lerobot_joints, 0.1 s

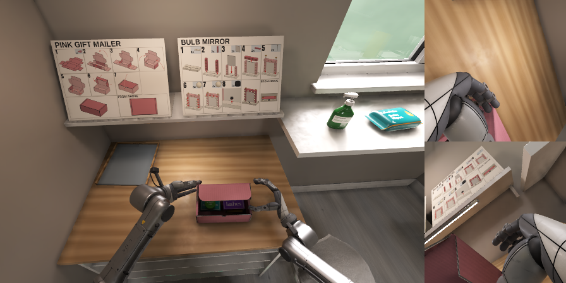R joints 2 32 -45 83 30 34 66, 543 -157 872, 35 93 -13, 89 -28 35, 95, tips 9 -11 131, 25 100 136, 6 100 136, -11 100 131. L joints -1 14 -25 112 23 -57 126, 559 92 905, 43 -88 -19, -37 -37 85, 62, tips 12 -12 134, 25 -90 135, 7 -91 135, -11 -91 131. Torso joints 872. Base. Head 2 45. Camera 135 4 1573, 71 3 -71, 4 -100 0
{"right_j1.pos": 2.3, "right_j2.pos": 32.3, "right_j3.pos": -45.1, "right_j4.pos": 82.6, "right_j5.pos": 30.1, "right_j6.pos": 33.6, "right_j7.pos": 65.8, "right_grip.pos": 91, "right_thumb_x.pos": 8.8, "right_thumb_y.pos": -11.0, "right_thumb_z.pos": 131.0, "right_index_x.pos": 25.1, "right_index_y.pos": 99.9, "right_index_z.pos": 135.8, "right_middle_x.pos": 6.3, "right_middle_y.pos": 99.6, "right_middle_z.pos": 135.6, "right_ring_x.pos": -11.3, "right_ring_y.pos": 100.3, "right_ring_z.pos": 131.3, "left_j1.pos": -1.2, "left_j2.pos": 14.5, "left_j3.pos": -24.8, "left_j4.pos": 112.5, "left_j5.pos": 22.9, "left_j6.pos": -57.5, "left_j7.pos": 126.0, "left_grip.pos": 60, "left_thumb_x.pos": 12.3, "left_thumb_y.pos": -12.3, "left_thumb_z.pos": 133.8, "left_index_x.pos": 24.6, "left_index_y.pos": -90.2, "left_index_z.pos": 135.3, "left_middle_x.pos": 6.7, "left_middle_y.pos": -91.2, "left_middle_z.pos": 134.8, "left_ring_x.pos": -11.2, "left_ring_y.pos": -91.0, "left_ring_z.pos": 131.3, "t1.pos": 872.0, "forward.pos": 0.0, "left.pos": 0.0, "turn_left.pos": 0.0, "pan.pos": 2.3, "tilt.pos": 44.7}

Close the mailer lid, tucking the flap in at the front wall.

{"right_j1.pos": 4.3, "right_j2.pos": 40.8, "right_j3.pos": -47.1, "right_j4.pos": 90.1, "right_j5.pos": 30.1, "right_j6.pos": 23.1, "right_j7.pos": 71.9, "right_grip.pos": 97, "right_thumb_x.pos": 8.6, "right_thumb_y.pos": -11.7, "right_thumb_z.pos": 130.4, "right_index_x.pos": 25.0, "right_index_y.pos": 100.4, "right_index_z.pos": 135.7, "right_middle_x.pos": 6.2, "right_middle_y.pos": 100.3, "right_middle_z.pos": 135.5, "right_ring_x.pos": -11.2, "right_ring_y.pos": 101.0, "right_ring_z.pos": 131.2, "left_j1.pos": -1.3, "left_j2.pos": 14.4, "left_j3.pos": -24.8, "left_j4.pos": 112.5, "left_j5.pos": 22.8, "left_j6.pos": -57.2, "left_j7.pos": 125.9, "left_grip.pos": 59, "left_thumb_x.pos": 13.0, "left_thumb_y.pos": -13.2, "left_thumb_z.pos": 133.9, "left_index_x.pos": 24.6, "left_index_y.pos": -89.9, "left_index_z.pos": 135.2, "left_middle_x.pos": 6.7, "left_middle_y.pos": -90.7, "left_middle_z.pos": 134.7, "left_ring_x.pos": -11.4, "left_ring_y.pos": -91.1, "left_ring_z.pos": 130.7, "t1.pos": 872.3, "forward.pos": 0.1, "left.pos": -0.2, "turn_left.pos": 0.0, "pan.pos": 2.3, "tilt.pos": 44.7}
